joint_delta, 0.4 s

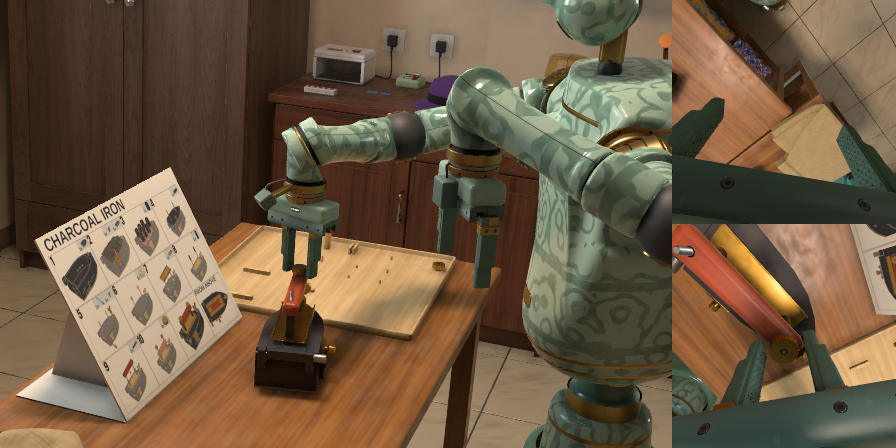R joints 79 8 -71 73 110 -123 -133, 532 -18 942, 1 1 -100, 83 -55 0, 38. L joints -18 96 50 131 -117 131 -163, 315 363 1117, 0 -1 -100, -30 96 -1, 110. Torso joints 325. Base. Camera 499 1715 1635, -1 -94 -33, -100 -1 6

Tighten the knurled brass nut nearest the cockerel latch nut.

R501502499504501500503474 B500500500
